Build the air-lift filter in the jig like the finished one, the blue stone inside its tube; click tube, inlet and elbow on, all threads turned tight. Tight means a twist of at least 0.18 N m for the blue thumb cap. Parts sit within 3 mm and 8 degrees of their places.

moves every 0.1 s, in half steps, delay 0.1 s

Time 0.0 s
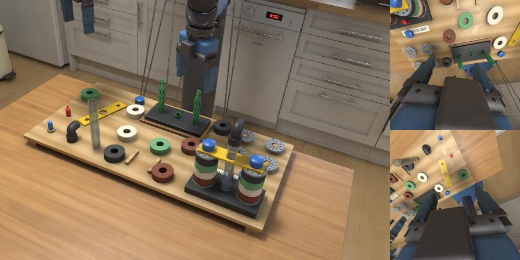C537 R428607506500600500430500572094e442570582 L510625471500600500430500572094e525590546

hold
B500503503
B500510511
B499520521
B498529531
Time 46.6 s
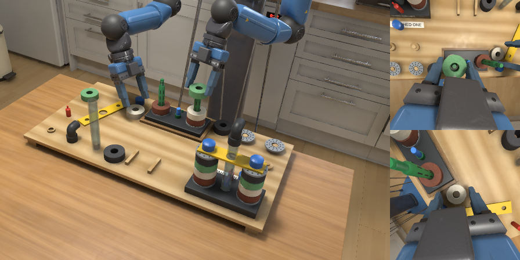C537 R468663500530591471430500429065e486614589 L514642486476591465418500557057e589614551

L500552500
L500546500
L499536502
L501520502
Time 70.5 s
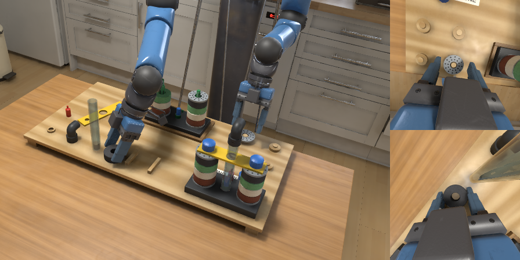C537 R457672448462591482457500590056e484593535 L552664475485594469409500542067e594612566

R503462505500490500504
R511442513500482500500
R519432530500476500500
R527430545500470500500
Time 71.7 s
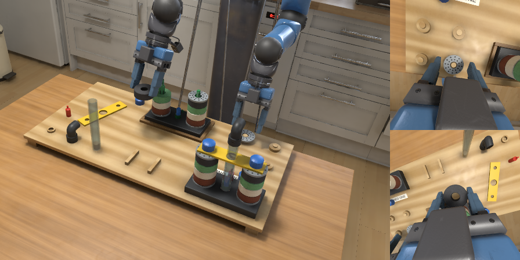C537 R476639481478591464415500552056e488612575 L552664475485594469409500542067e594612566

R547472576500468500500
R541484568502468501500
R528500547502474501500
R516512525500482500500
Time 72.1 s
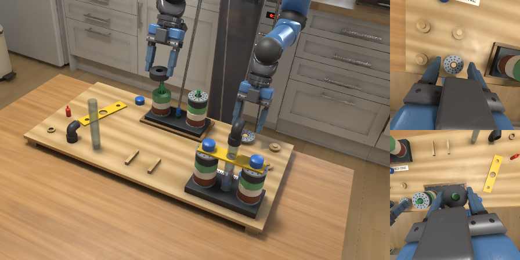C537 R486633496487590460405500531056e488614591 L552664475485594469409500542067e594612566

hold
R502502501
R500500500
hold
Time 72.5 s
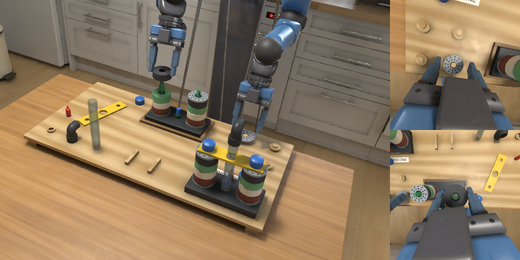C537 R487635498489590459403500525056e488614595 L552664475485594469409500542067e594612566

R499506502
R501522502
R501536502
R502542501
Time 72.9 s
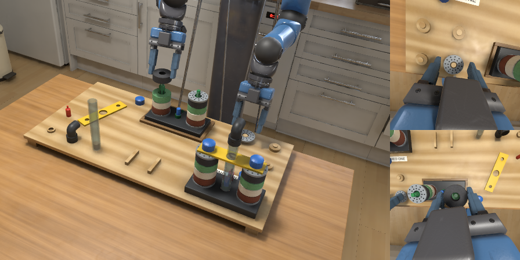C537 R487638498489590459403500525056e488614596 L552664475485594469409500542067e594612566

R500542500
R500540500
R500530500
R499514502
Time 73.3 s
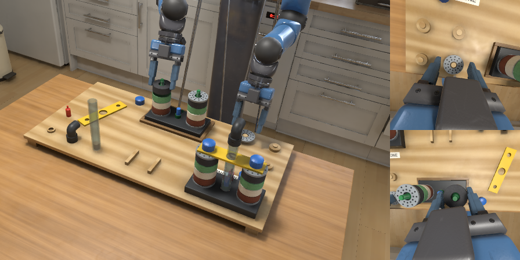C537 R487647498489590459403500525056e487614599 L552664475485594469409500542067e594612566

hold
R500500500
hold
L500506500
L500524500
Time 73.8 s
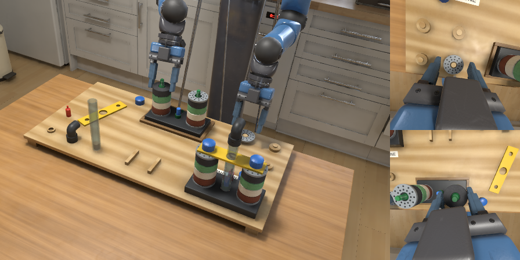C537 R487649498489590459403500525056e487614600 L552664475485594469409500542067e594612566

L500536500
L500536500
L500528500
L500514500
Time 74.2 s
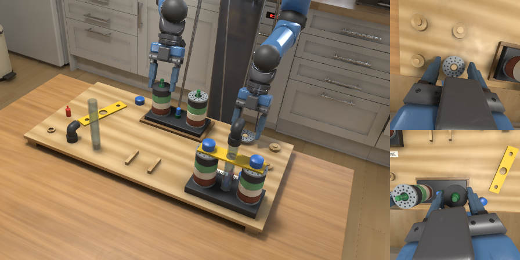C537 R487649498489590459403500525056e487614600 L552670475485594469409500542067e594612566

L500504500
hold
R500500500500500500510 L501500502501498498485
R500500500500500500509
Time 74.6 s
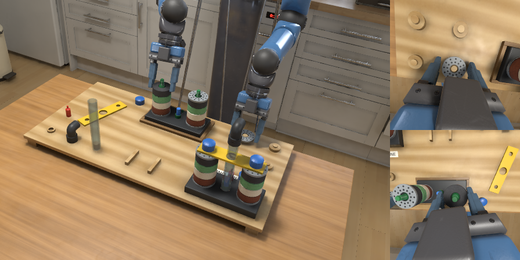C537 R487649498489590459403500525056e487614600 L552672475485594469409500542067e594612566

L500498500500500500500
hold
hold
L500500500
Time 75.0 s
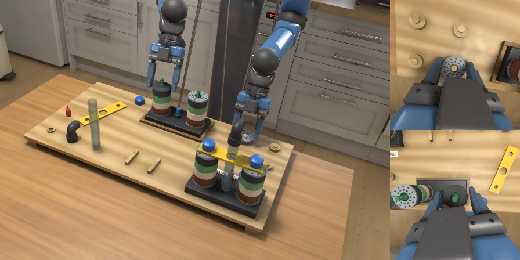C537 R487649498489590459403500525065e487614600 L552672475486594469409500541059e594612566

R499490502 L500490500
R499466502500496500500 L500464500500502500492
R489446503500492500500 L495438503500504500500
R463444514498484499500 L486418504500508500500
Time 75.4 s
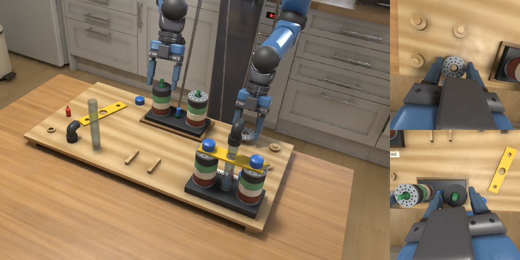C537 R487645498490590459403500524065e487614600 L552669475486594469409500542059e594612566

R437456524496476501500 L475408508500510500500
R421474532494474500500 L459408513500512500500
R411490537494474500500 L443420519500514500500
R407500536496476501500 L427434523502514501500
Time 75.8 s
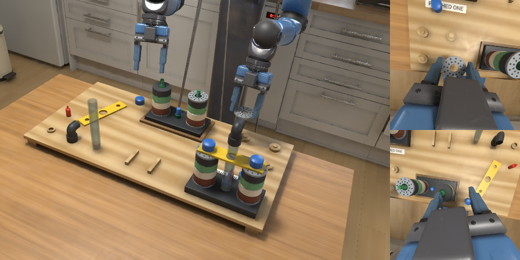C537 R475636503497589455400501508065e490613603 L547649477484594470412500548059e594612563

R407506536496478501500 L418448527502514501500
R407510536496478501500 L411462529500514500500
R416512535498480501500 L406474530500512500500
R432510527498484501500 L402484533502512501500
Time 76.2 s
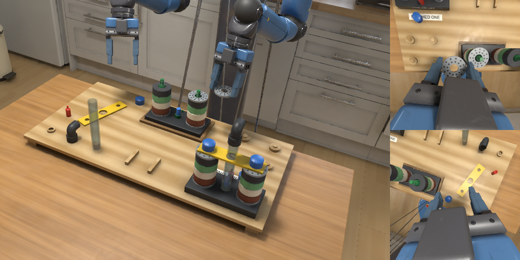C537 R454637511505587451400501490065e494613601 L529637483481594471418501557059e591614553

R453508518498490501500 L402492533501512502500
R478506511 L402498533501512502500
L403502533500512500500
R500498500502500501500 L403506533500510500500
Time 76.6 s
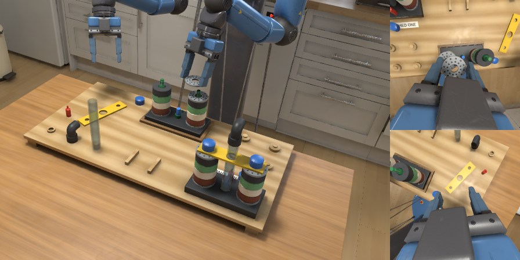C537 R443638516509586450402500482065e493614597 L507635490478594474423500564059e581614545

L411510529501508502500
L427510523501508502500
L452508516
R502500501 L479502509
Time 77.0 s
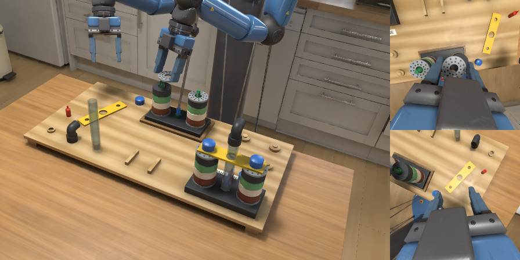C537 R443638516509587451402500482065e492614597 L488637497477594475428500569059e570612541

L495500503500502500500
hold
hold
hold
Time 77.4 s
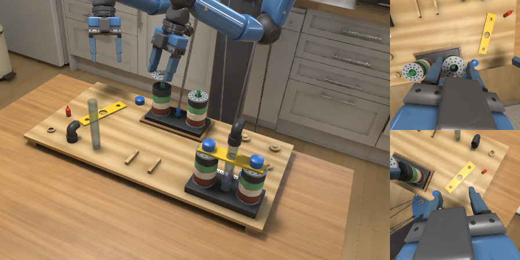C537 R444638516509587451402500482065e492614597 L485637498476594476429500570059e568612541

L502516499
L504532501
L502536501
L502530501
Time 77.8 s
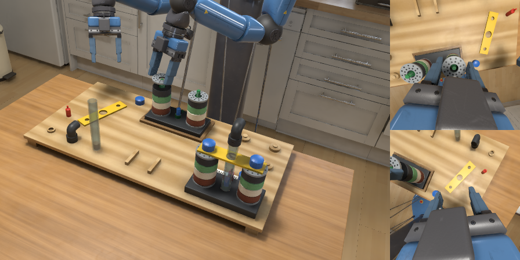C537 R443638516509587451402500482065e492614597 L485641498477594476429500570059e569612541

L502518501
hold
hold
hold
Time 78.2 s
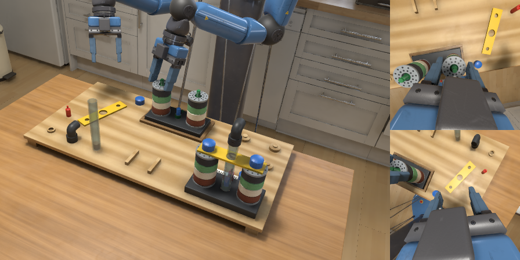C537 R444638516509587451402500482065e492614597 L486645498476594476429500570059e571612542

L500500500500500500510
L500500500500500500508
hold
hold
R492506492500504500500 L499494498
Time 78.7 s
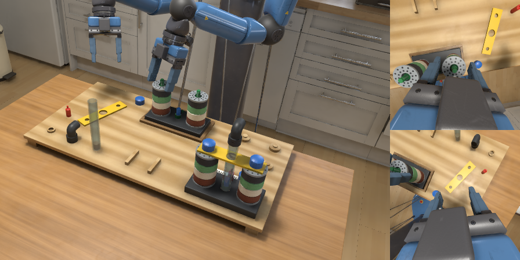C537 R444638516509587451402500482065e492614597 L486645498476594476429500570069e570612542

R477518479500510500500 L495482495
R460532466502516501500 L480478482
R446544456502524501500 L461482462499500502500
R438550447502528501467 L447484446499500502477
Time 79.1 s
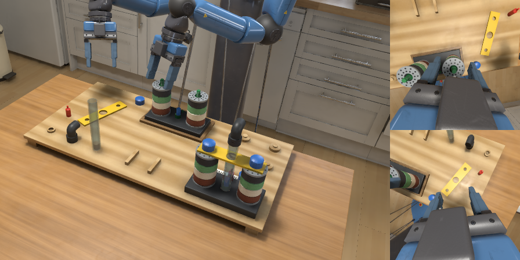C537 R439642512506587451401500489065e490614594 L484642496476594476429500570067e568612540

R436552447502528501500 L437482437
R438550447502528501500 L431478433498500501500
R437548449502528501500 L433478434
R446542456502526501500 L433478434
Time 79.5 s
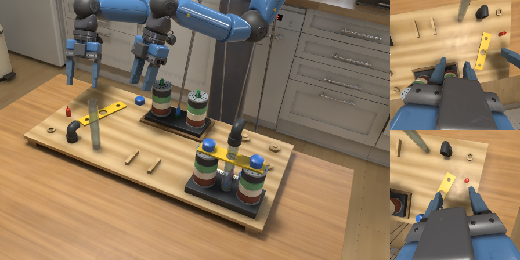C537 R425654500496588452400500510065e482613586 L470639482475594475429500570044e553606532

R460532466502520501500 L433478434498500501500
R475520478500512500500 L433478434
R488508490 L433480434
L441480442499500504500
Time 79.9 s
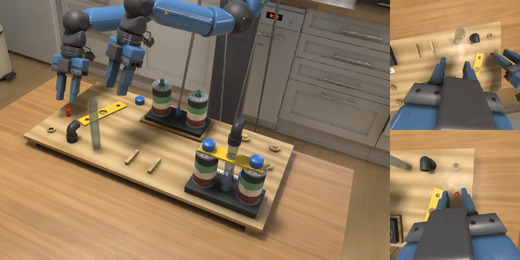C537 R416661492489588455403500525032e475612579 L455634468475593474429500570044e538596521

L454484456
L473490472
L489494489
hold
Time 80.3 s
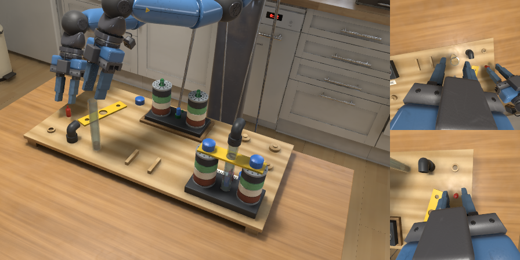C537 R415662492489588454403500525032e475612578 L445631457474593474429500570044e529585514

hold
hold
hold
L500530500
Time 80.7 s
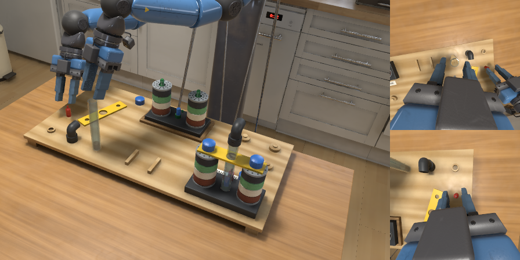C537 R415661492489588454403500525032e475612578 L445631457474593474429500570044e529584514

L498560499
L500568500
L498556499498500499500
L500534500
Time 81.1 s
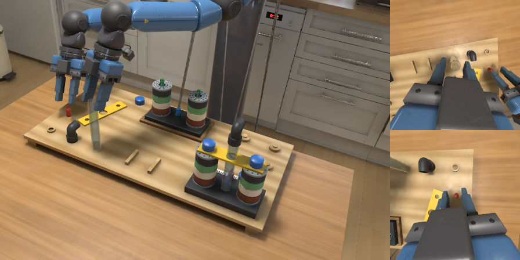C537 R415661492489588454403500525032e475612578 L445641457474593474429500570044e529585514

hold
hold
L502498501500500500473
hold
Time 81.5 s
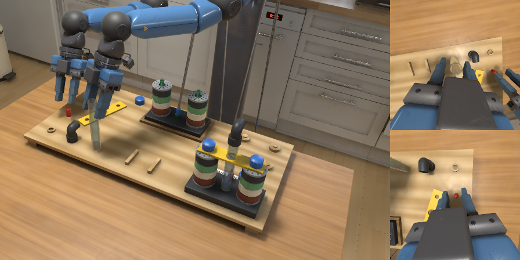C537 R415661492489588454403500525032e475612578 L445645457474593473429500570044e528584514

hold
hold
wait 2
L500496500
L500474500
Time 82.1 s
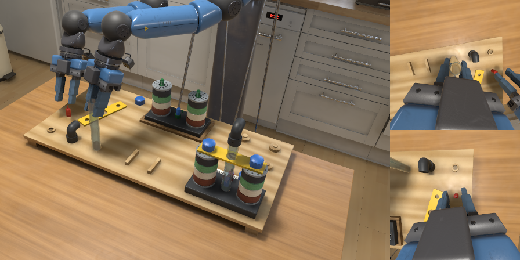C537 R415661492489588454403500525032e475612578 L445645457474593473429500570027e528584514

L501452502
L508454508
L520468518
L547472534
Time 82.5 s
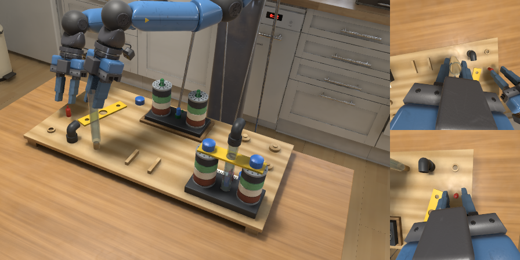C537 R415662492489588454403500525032e475612578 L445638458474593473429500570027e529586515

L572472547
L587474551
L594476551
L597480548
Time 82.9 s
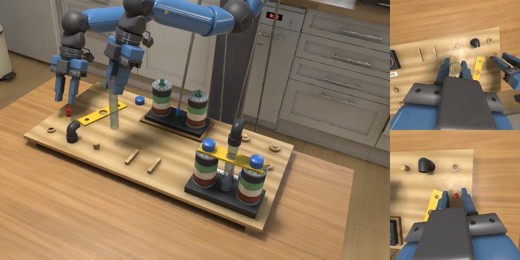C537 R415662492489588454403500525032e475612578 L459632467474593473429500570027e541598522

L599482546
L597486546
L596488550
L592494557
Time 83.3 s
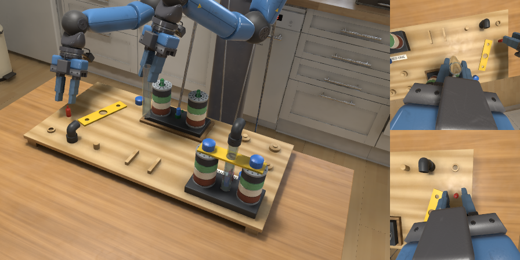C537 R415661492489588454403500525032e475612578 L481628477473593473429500570027e558608531

L584500563
L564510560
L541516547
L520512526
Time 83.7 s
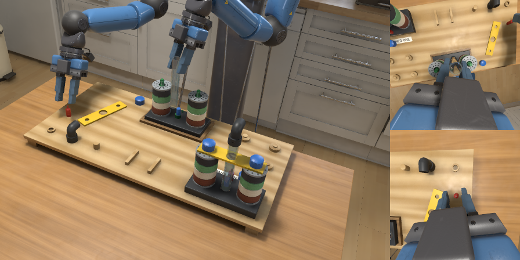C537 R415661492489588454403500525032e475612578 L499627490474593473429500570027e574613541

hold
hold
hold
L500514500
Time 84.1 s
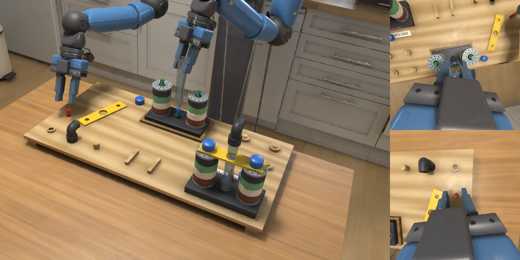C537 R415661492489588454403500525032e475612578 L501629493474593473429500570027e577613543

L502526499
L502530499
L500526500
L500516500
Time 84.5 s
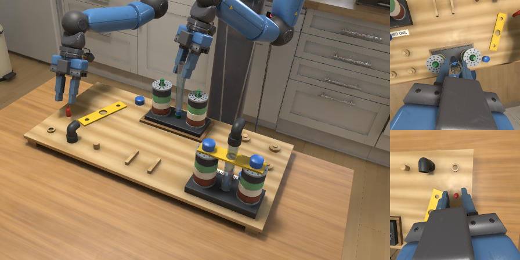C537 R415661492489588454403500525032e475612578 L501634493474593473429500570027e579614544

hold
hold
hold
L500500500
L500504500
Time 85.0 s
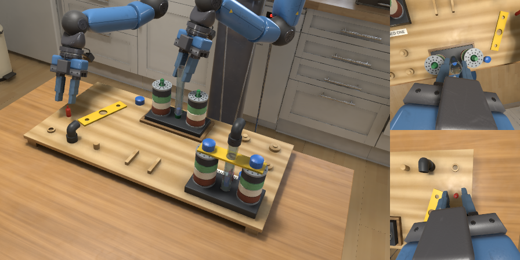C537 R415661492489588454403500525032e475612578 L501636493474593473429500570027e580614545

L500508500
L500510500
L500506500
hold
